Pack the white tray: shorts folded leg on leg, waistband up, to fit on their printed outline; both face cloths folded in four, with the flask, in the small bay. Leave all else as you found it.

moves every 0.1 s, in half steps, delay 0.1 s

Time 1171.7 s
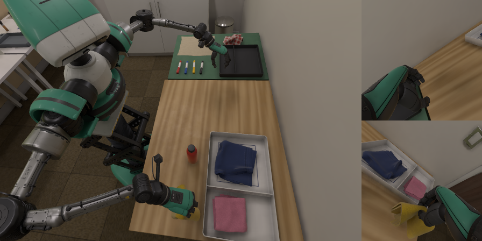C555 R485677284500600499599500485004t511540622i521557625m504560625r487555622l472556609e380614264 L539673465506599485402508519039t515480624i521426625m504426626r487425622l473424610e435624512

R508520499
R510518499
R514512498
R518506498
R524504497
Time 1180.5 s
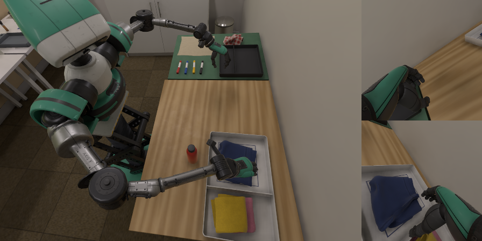C555 R539689318500600499591500541092t515493624i521601625m504600625r488601622l472600605e439622284 L539674465506599485402508519039t515480624i521426625m504426626r487425622l473424610e435624512

R497510557502476500500m500503500r500503500l500501500
R496514553502478500500t500497499i500503499m500503500r500503500l500502499e516508518
R496514547500480500500m500503500
R496514537500484500500t500497499i500503499m500504500r500503500l500503499
R497516529500488500500
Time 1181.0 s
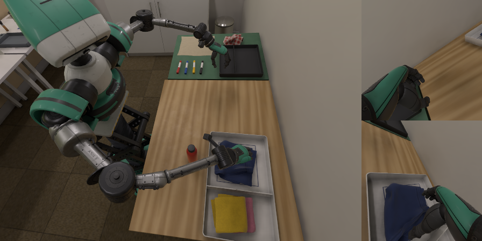C555 R539692330500600500582500557096t515490624i521604624m504604625r487605622l472601604e442624288 L539673465506599485402508519039t515480624i521426625m504426626r487425622l473424610e435624512

R498516518
R500518514500496500500t500499500
R499524510l500500501
R499528508500498500500l500500501
R499528506500498500500
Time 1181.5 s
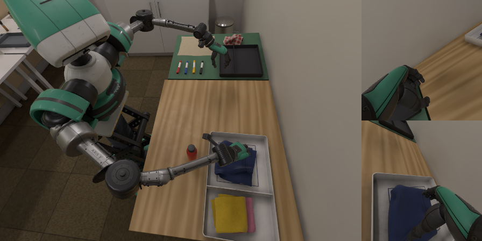C555 R538698334500600500580500561096t515488623i521606624m504607625r487607622l472605602e444627291 L539674465506599485402508519039t515480624i521426625m504426626r487425622l473424610e435624512

R499526506
R498524504500498500500l500501500
R500520502
hold
R498504502
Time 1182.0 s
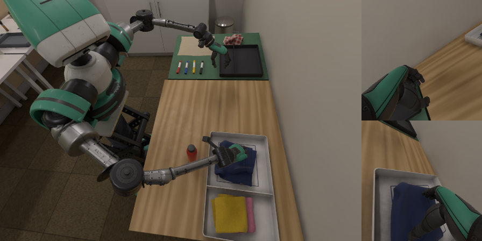C555 R538704336500600500578500562096t515488623i521606624m504607625r487607622l472603603e445631293 L539674465506599485402508519039t515480624i521426625m504426626r487425622l473424610e435624512

hold
hold
R500502500
R502506502
R504508503
R505510505
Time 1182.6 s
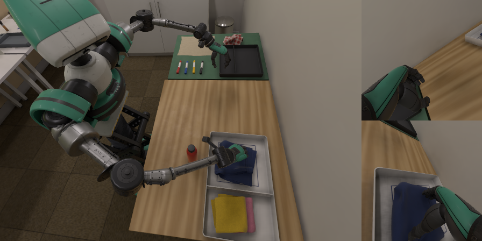C555 R538705336500600500579500562096t515488623i521606624m504607625r487607622l472603603e445632293 L539673465506599485402508519039t515480624i521426625m504426626r487425622l473424610e435624512

R503510506
R502510504
R502510504
R502508504
hold
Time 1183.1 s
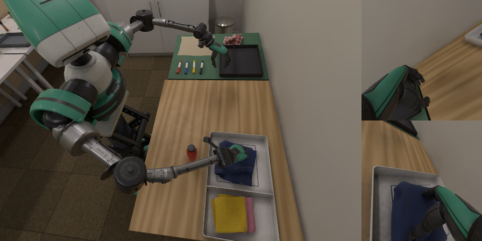C555 R539708337500600500578500562096t515488623i521606624m504607625r487607622l472603603e446634296 L539673465506599485402508519039t515480624i521426625m504426626r487425622l473424610e435624512

R500500500
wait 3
R500500500
R500502500
hold
R500502500
